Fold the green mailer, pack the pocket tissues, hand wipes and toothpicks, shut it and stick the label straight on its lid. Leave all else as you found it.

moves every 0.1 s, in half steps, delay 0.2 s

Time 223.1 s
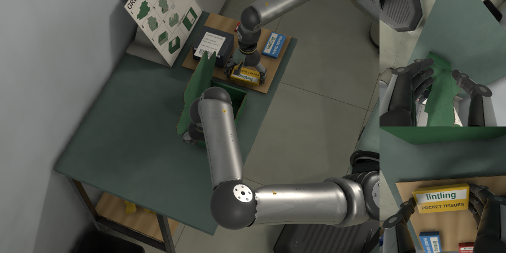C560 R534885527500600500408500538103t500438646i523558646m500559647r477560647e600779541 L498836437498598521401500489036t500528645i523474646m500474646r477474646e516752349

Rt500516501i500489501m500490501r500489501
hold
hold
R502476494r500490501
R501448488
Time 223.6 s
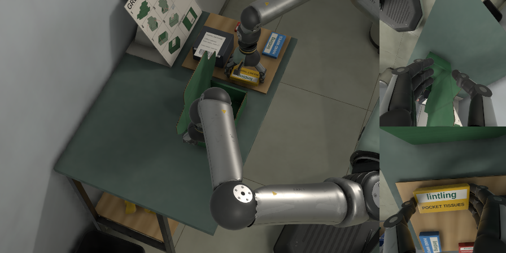C560 R534885527500600500408500538100t500440646i523557647m500558647r477559647e600779541 L498836436498598521401500489036t500528645i523474646m500474646r477474646e516752349

R498430486
R499426484e499460492
R500418490e506450492
R500410493
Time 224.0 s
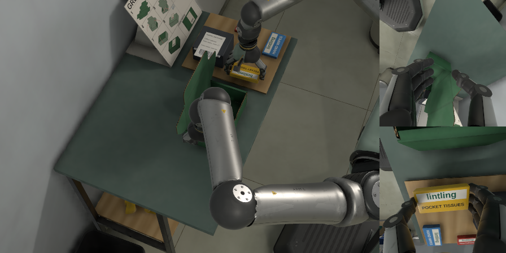C560 R534876525500600500408500538100t500440646i523557647m500558647r477558647e601774541 L498836436498598521401500489036t500528645i523474646m500474646r477474646e516752349

R497414480e499448482
R493426465500498500500e490444473
R494456471500484500500
R495486484500470500500
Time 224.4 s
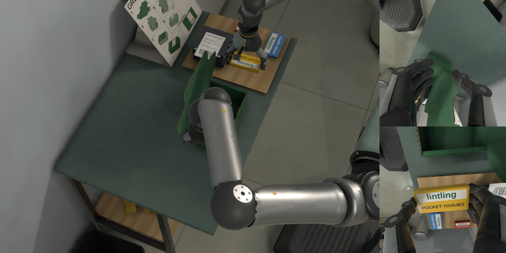C560 R533858522500600500408500538100t500440646i523557647m500558647r477558647e603763539 L498836436498598521401500489036t500528645i523474646m500474646r477474646e516752349

R498502493500466500500
R498502493500464500500
R498500493500464500500
R498500493500464500500
